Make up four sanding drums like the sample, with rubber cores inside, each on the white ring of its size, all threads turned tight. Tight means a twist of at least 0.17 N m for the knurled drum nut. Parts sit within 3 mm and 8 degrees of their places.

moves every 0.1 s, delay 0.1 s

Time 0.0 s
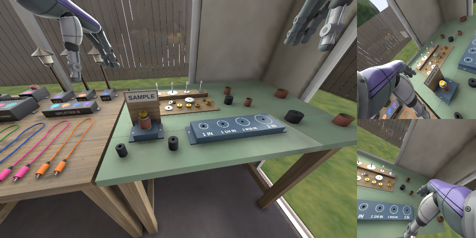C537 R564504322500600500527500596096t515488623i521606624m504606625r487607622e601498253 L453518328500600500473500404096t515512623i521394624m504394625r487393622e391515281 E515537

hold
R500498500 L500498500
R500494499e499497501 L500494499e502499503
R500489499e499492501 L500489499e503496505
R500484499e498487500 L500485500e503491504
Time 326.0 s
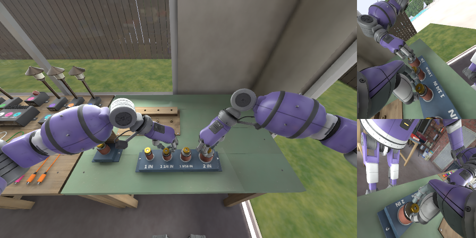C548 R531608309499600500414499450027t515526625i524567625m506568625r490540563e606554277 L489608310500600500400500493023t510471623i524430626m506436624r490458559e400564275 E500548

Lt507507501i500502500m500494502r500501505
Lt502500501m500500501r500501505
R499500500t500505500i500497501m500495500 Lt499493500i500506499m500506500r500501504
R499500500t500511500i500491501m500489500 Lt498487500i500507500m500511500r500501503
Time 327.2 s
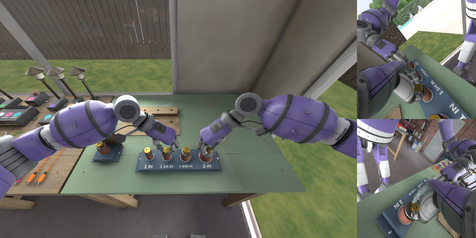C548 R531608310500600500404500472016t513531624i524562624m507562624r490540561e609553274 L489608309500600500402500518017t517469624i524437625m506438625r490460563e403564278 E500548

R499499500501519500500i498492498 L500499500500519500500t499481494m499508497r500500497
R499499501501518501500t508523492r500501497 L500499499500518500500t499479493i498511497m499509497e510496511
R499499501500519501500 L500500499500518500500t498476491i498512496m500509496r500499497
R499500501500519500500t510524491m498489495r500501498 L500500499500519500500t498475491m500509496r500499497
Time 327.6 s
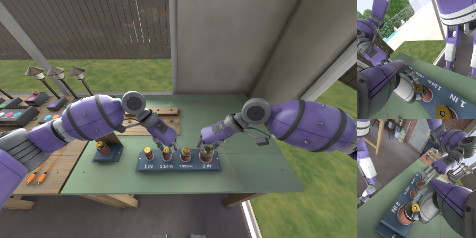C548 R531608310500600500400500499016t511531623i524562625m507562624r490541558e613552269 L489608309500600500410500544016t519469624i524437625m505440625r490460559e407563282 E500548

R499500499500517500500 L500499499500517500500i498513496
R499500498500512500500i498490496m499494497r500501499 L500499499500511500500t496475491r500499498
R499500498500508500500 L500500499500507500500
R499499498500507500500t511523492i497489496r500502499 L500500499500507500500t493476490r500498499
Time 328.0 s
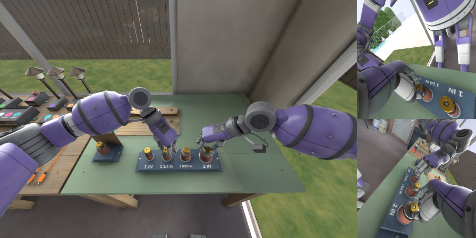C548 R531608310500600500402500522013t510533623i525563625m505559623r490542556e615551265 L489608309500600500422500562015t521468624i524437625m505440624r490458556e412563286 E500548

R499499498500506500500 L500499499500507501500
R498500498500506500500 L500499498500506501500
R498500498500505500500t513522492m500496499 L500500498500505500500t491476490i498514495
hold
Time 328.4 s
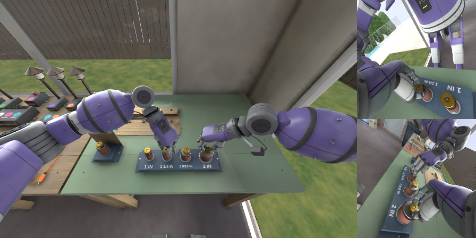C548 R531608310500600501404500529012t511533623i523563625m505557622r490544555e615551264 L489608309500600500427500568015t521468624i524437626m505440625r490457556e414563287 E500548

L500499499
Lt490476491
hold
R500500499500500500500t513523491i498487495m500499499
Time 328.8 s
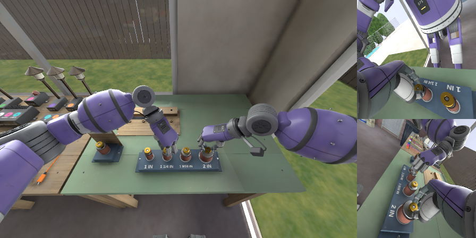C548 R531608310500600501405500530012t511533623i523564625m505556623r490544555e616551264 L489608309500600500428500569015t519469624i525437625m505440625r490457556e414563288 E500548

hold
Lt490476490i497512496m501508496
hold
Rt511520492 Lt493477491
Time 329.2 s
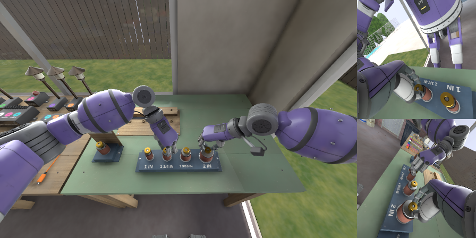C548 R532608311500600501405500530011t513534623i523564625m505556622r490544555e616551264 L489608309500600500428500569016t518469624i524437625m505439625r490457556e414563288 E500548

Rt505510497i499493498 Lt495489496i499506498m501504498
Rt500499500i500500501 Lt501500500i501500500m500501500
Ri500501500m500501500 Lt500501500i501499500m499500500
Rt501499500i500502500m500502500 Lt499501500i500498500m499498500
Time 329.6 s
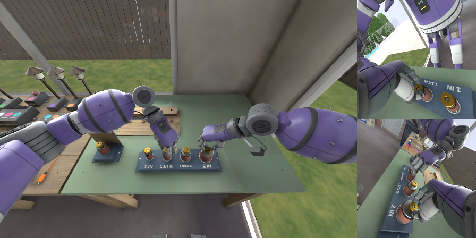C548 R532608311500600501405500530014t511532623i524565625m505556622r490544555e616551264 L489608309500600500428500569019t520471625i525436625m505439625r490457556e414563288 E500548

Rt502499500i500502499m500503500 Lt498501500i500498500m500498500
R499500499t502498500i500503500m500504500 Lt499502500i500497500m500497500
Rt502497500m500505501 Lt498504500i500496500m501495500r500502504
Ri499500500m500503500 Lt497504500i499497500m501495500r500501505
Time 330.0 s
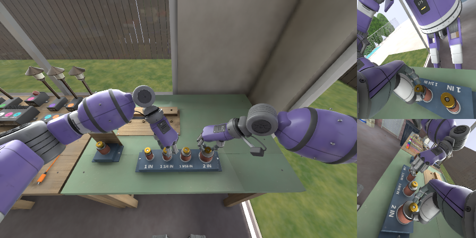C548 R531608311500600501405500530020t512529623i524568625m505560622r490544555e616551264 L489608309500600500428500570023t519473625i525434625m505436625r490457556e414563288 E500548

Rt502498499i500498500m500501500 Lt497502500r500501505
Lm501498500r500501506
Rt500501500
Rt500499501m500502501r500499502 Lr500501504
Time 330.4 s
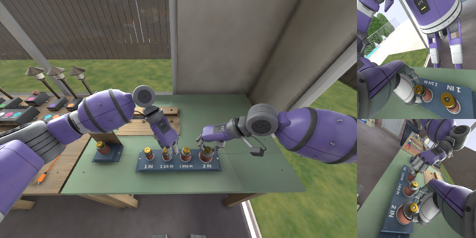C548 R531608311500600501405500530022t514527623i524567625m505562622r490544555e616551264 L489608309500600500428500570030t516476625i524431625m506431625r490459564e414563288 E500548

Ri500501500m500504502r500499505
Rr500498505
Rt501499500m501503501r500498506 Lt499500500
R500500498499496501500m501502501 L500500500500501500500t499501500i500499500m500499500
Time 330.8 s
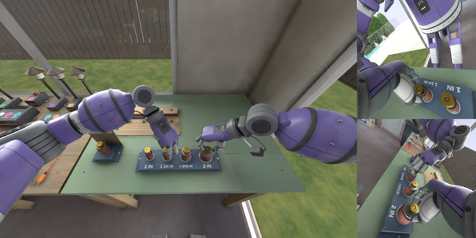C548 R531608311500600501405500530025t514526624i524567625m505566624r490542560e616551264 L489608309500600500428500570030t516476625i524431625m506431625r490459566e414563288 E500548

R499499494499489501500t501499501m501502501r500499504
R499499494499477500500 L500500500500501500500
R499500497500462500500i500501500r500500502
R499500500500452500500m500501500 L500497500
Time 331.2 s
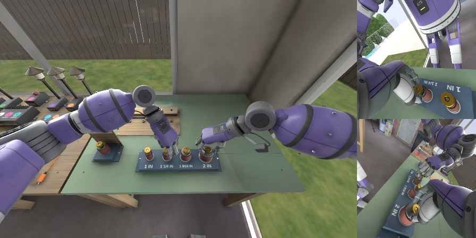C548 R531608309500600500400500506028t514525624i524568625m507568625r490540565e615551266 L489608309500600500429500571031t515476625i524430625m506430625r490459566e415563288 E500548

R499500501500447500500r500500501 L500492500
R500499501500457500500 L498488500500499500500
R500499500500478500500 L495485501500497500500
R500500500500493500500 L489483502500493500500
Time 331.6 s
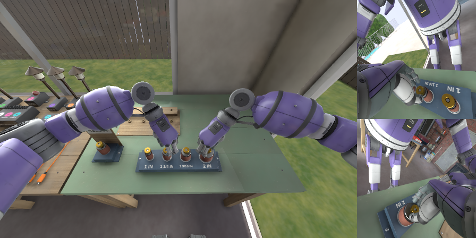C548 R531608308499600499419499442029t515524625i524568625m507568625r490540566e604555279 L488603309500600500428500569031t515476625i524430625m506430625r490459566e414561288 E500548

L482483503500489500500
R500500500 L476483504500485500500
L472484505500483500500
L471485506500481500500
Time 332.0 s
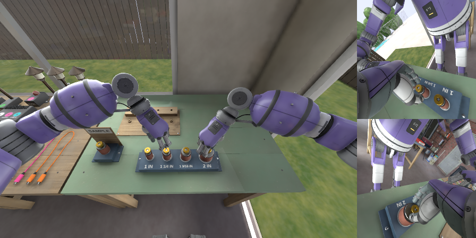C548 R531608309499600499419499441029t515524625i524568625m507568625r490540566e604555279 L480597311500600500417500556031t515476625i524430625m506430625r490459566e406558284 E500548

L470485505500481500500
L470485505500481500500
L470486506499481500500
L471487506499481500500e478484477
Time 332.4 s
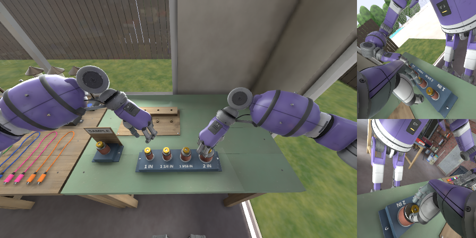C548 R531608309499600500419499441029t515524625i524568625m507568625r490540566e604555279 L465589314500600500403500526031t515476625i524430625m506430625r490459566e392552272 E500548

L471487505500482500500
L470487505500482500500
L471487505500482500500
L471488506500481501500
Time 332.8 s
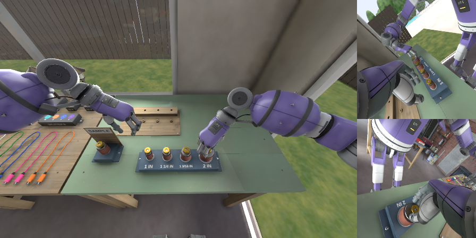C548 R531608309499600500419499441029t515524625i524568625m507568625r490540566e604555279 L453584316500600500400500498031t515476625i524430625m506430625r490459566e384545262 E500548

L471488506500481500500
L473489505500483500500
L477490504500486500500
L484493503500490500500
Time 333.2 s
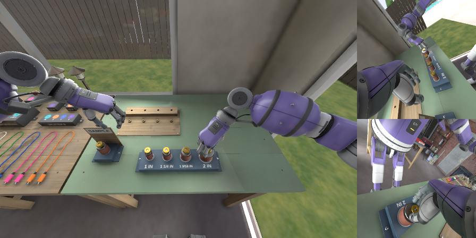C548 R531608309499600500419499441029t515524625i524568625m507568625r490540566e604555279 L441579318500600500404500473031t515476625i524430625m506430625r490459566e379540253 E500548

L489496502500493500500
L494498501500496501500
hold
hold
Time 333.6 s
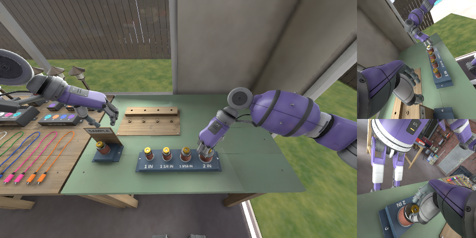C548 R531608309499600500419499441029t515524625i524568625m507568625r490540566e604555279 L438578319499600500406499466031t515476625i524430625m506430625r490459566e378538250 E500548

L500500500
hold
Rt500501499i500499500
R500500502
R501500502t500507499i500497500m500495500
Rt500511500i500492500m500490500
Rt500508500i500490500m500490500
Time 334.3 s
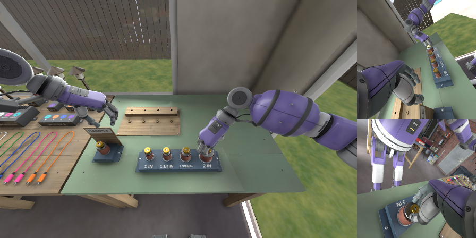C548 R531608309499600500419499441024t515527624i524566625m507566625r490540566e604555279 L438578319499600500406499466031t515476625i524430625m506430625r490459566e378538250 E500548

Rt501503499i500501500m500501499
Rt502513495i499499498m499498496r500500497
Rt503523491i498495497m499493495
Rt502523492i498492497m499491496r500500497
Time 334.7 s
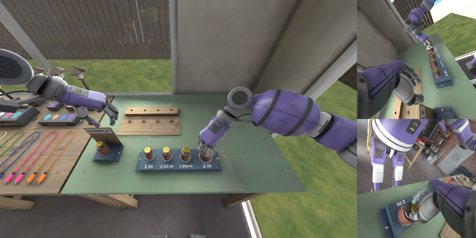C548 R531608309499600500419499441020t515529624i524563625m506564625r490540565e604555279 L438578319499600500406499466031t515476625i524430625m506430625r490459566e378538250 E500548

Rt502523492i499489497m500488496r500500497
R498499500500503500500
R499499500500511500500r500500497e507495495
R499500500500517500500i498491497r500500497
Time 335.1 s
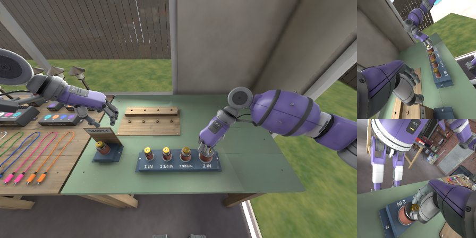C548 R531608309500600500417499444017t515531624i524561624m507563624r490540561e605554278 L438578319499600500406499466031t515476625i524430625m506430625r490459566e378538250 E500548

R499500500500519500500t502521493i498493498m499490496
R499500500500518500500t502516495i498495498m499492497r500501497
R499500500500518500500
R499500500500519500500t505519494i499493498m499491497
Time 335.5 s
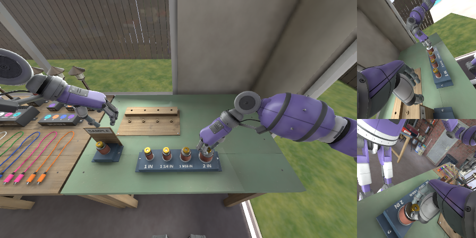C548 R531608309500600500405500469017t512531624i523562624m506563625r490541557e609553273 L438577319499600500406499466031t515476625i524430625m506430625r490459566e378538250 E500548

R500500500500519500500t506522493i499492498m499490496r500501499
R499499500501518500500t508524491i499491497m500489495
R499499501501518501500m500489495r500502499
R499500501500519501500i498492497
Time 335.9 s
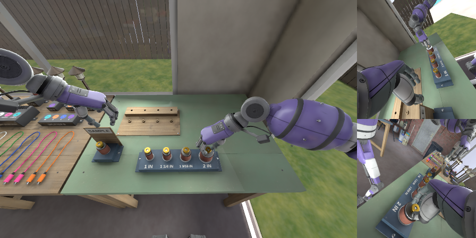C548 R531608309500600500400500493016t510531623i524561624m506563625r490542556e612552269 L438577319499600500406499466031t515476625i524430625m506430625r490459566e378538250 E500548

R499500501500519500500t511523491
R500500500500516500500
R499500499t512523492i497489497
hold
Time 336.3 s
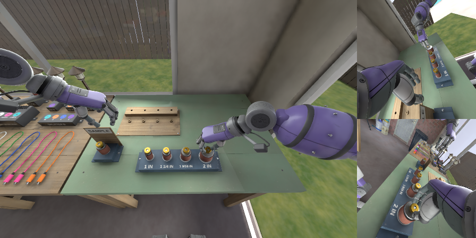C548 R531608310499600500402499519015t510532623i524562624m506561624r490544555e615551265 L438577319499600500406499466031t515476625i524430625m506430625r490459566e378538250 E500548

hold
Rt513523492i498489496m499492497
R499500498500504500500
R500500498500511500500
R500500498499517499500t514524491m500493497e504496495
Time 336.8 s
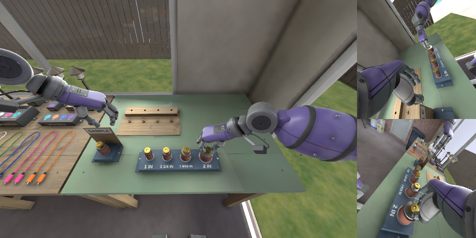C548 R531608310499600500403499525014t510532623i524562625m505560624r490544555e616551264 L438577319499600500406499466031t515476625i524430625m506430625r490459566e378538250 E500548

R499500498499519499500
R499500498500516500500t515523491i497487495
Ri497486495m500496499
R498499496500503500500
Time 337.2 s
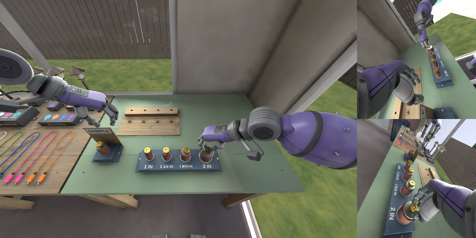C548 R531608310499600501412499547012t510533623i524563625m506558623r490544555e617551262 L438578319499600499406499466031t515476625i524430625m506430625r490459566e378538250 E500548

Rt516522491m500497499
R498500496499500500500
hold
hold
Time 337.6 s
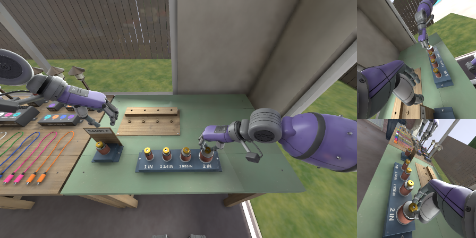C548 R531608310499600501412499548012t510533623i524563625m506558623r490544555e617551262 L438578319499600499406499466031t515476625i524430625m506430625r490459566e378538250 E500548

R499500499500500500500t517522491i497485494
hold
hold
Rt516522491i497483494m500501500
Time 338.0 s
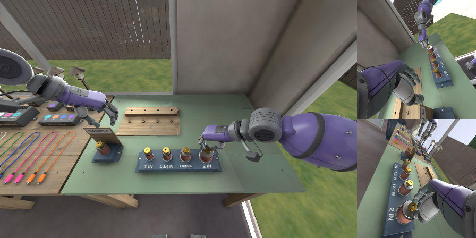C548 R532608311499600501412499548011t512534623i523564625m506556622r490544555e617551262 L438578319499600500406499466031t515476625i524430625m506430625r490459566e378538250 E500548

Rt511515495i498489496
Rt502503499i500497499m500500501
Rt500499500i500501500m500501500
Rt500499500i500501500
R499500498t502499500i500502500m500502500
Rt502499500i500503500m500503500
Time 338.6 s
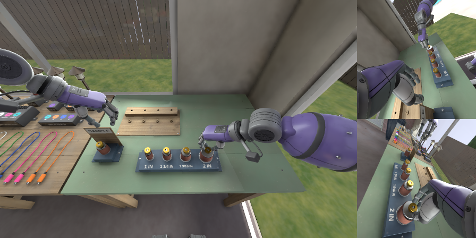C548 R532608311499600501413499548016t510531623i523565625m506557622r490544555e617551262 L438578319499600500406499466031t515476625i524430625m506430625r490459566e378538250 E500548

Rt502497500i500504500m500504500
Rt502497500i500501500m500504500
Ri500499500m500502500
Rt501500500
